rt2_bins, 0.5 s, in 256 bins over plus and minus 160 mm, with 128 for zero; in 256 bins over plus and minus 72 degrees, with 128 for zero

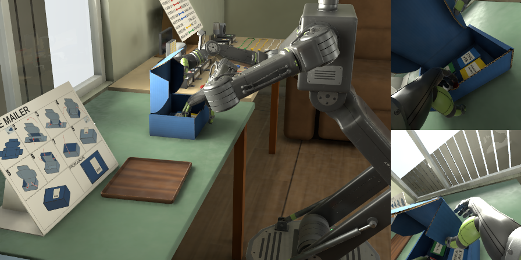R 578 -101 155, 5 90 -43, 100 -5 0, 65, tips 14 4 124, 21 85 126, 4 84 125, -13 85 122, -27 87 110. L 439 30 35, -5 0 -100, -100 2 5, 61, tips 15 -9 124, 22 -86 126, 3 -84 125, -13 -84 122, -27 -87 109. Base. Camera 53 1815 727, 20 -91 -37, -98 -22 -1

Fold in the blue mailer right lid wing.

0 129 140 131 128 128 128 97 128 132 128 128 128 128 128 128 128 128 128 128 128 128 128 128 128 128 128 128 128 82 128 128 128 127 130 128 129 127 128 128 128 128 128 128 128 128 128 128
